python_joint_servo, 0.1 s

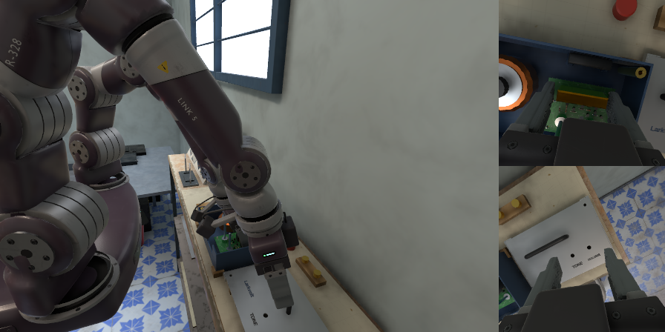R joints 18 -5 25 124 2 19 -2, 374 -290 1002, 29 -9 -95, -31 -95 -1, 61. L joints -40 11 46 91 -33 22 71, 402 -41 905, 31 0 -95, 1 -100 0, 72. Torso joints 692. Base. Camera 196 -556 1336, 36 85 -38, 93 -37 5
right.servo_j([0.316, -0.090, 0.429, 2.161, 0.027, 0.333, -0.029])
right.gripper.move(0.061)
left.servo_j([-0.701, 0.195, 0.800, 1.585, -0.583, 0.377, 1.237])
left.gripper.move(0.072)
torso.move(0.692)
base.move(0.000, 0.000, 0.000)

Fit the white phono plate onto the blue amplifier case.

left.servo_j([-0.696, 0.150, 0.734, 1.634, -0.497, 0.426, 1.151])
